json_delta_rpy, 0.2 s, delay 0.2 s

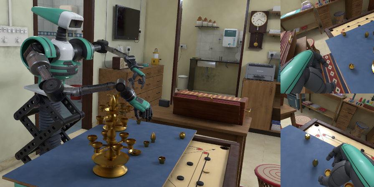R 676 -139 175, -4 37 -93, 99 10 0, 29, tips 15 16 125, 15 78 125, 7 43 74, -10 40 66, -21 39 59. L 461 301 253, 0 -36 -93, -100 1 -1, 28, tips 15 -17 124, 15 -77 125, 6 -43 74, -10 -40 66, -21 -39 59. Base. Camera 1144 -1456 581, -35 92 -20, 93 36 6

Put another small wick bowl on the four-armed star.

{"right": {"position": {"x": 9.1, "y": -11.0, "z": -23.7}, "rotation": {"roll": 0.0, "pitch": 0.2, "yaw": -1.2}, "grip": 0.31}}
